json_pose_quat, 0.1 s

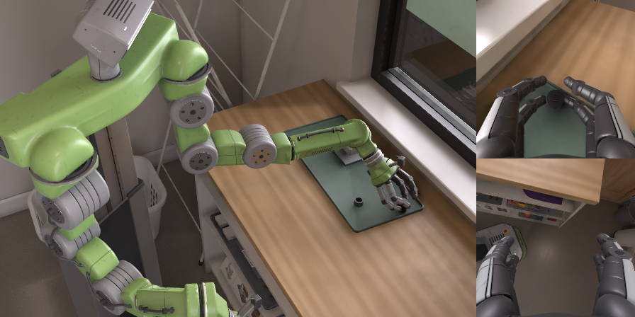R 490 -134 138, 26 34 -90, 93 -34 14, 126, tips 18 -74 147, 18 74 147, -18 74 147, -18 -74 147. L 566 564 43, 73 -3 -69, -5 -100 0, 26, tips 18 20 146, 18 -22 147, -18 -22 147, -18 21 147. Base. Camera 918 -756 1391, -44 60 -67, 83 56 -4
{"right": {"position": [0.490, -0.134, 0.138], "rotation": [0.066, -0.791, -0.570, -0.210], "gripper": 0.126, "thumb": [0.018, -0.074, 0.147], "index": [0.018, 0.074, 0.147], "middle": [-0.018, 0.074, 0.147], "ring": [-0.018, -0.074, 0.147]}, "left": {"position": [0.566, 0.564, 0.043], "rotation": [0.008, 0.918, -0.022, 0.396], "gripper": 0.026, "thumb": [0.018, 0.020, 0.146], "index": [0.018, -0.022, 0.147], "middle": [-0.018, -0.022, 0.147], "ring": [-0.018, 0.021, 0.147]}, "base": [0.000, 0.000, 0.000]}

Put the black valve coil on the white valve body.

{"right": {"rotation": [0.065, -0.791, -0.570, -0.211]}, "left": {"gripper": 0.000, "thumb": [0.018, 0.002, 0.138], "index": [0.018, 0.005, 0.134], "middle": [-0.018, 0.007, 0.134], "ring": [-0.018, -0.006, 0.134]}}
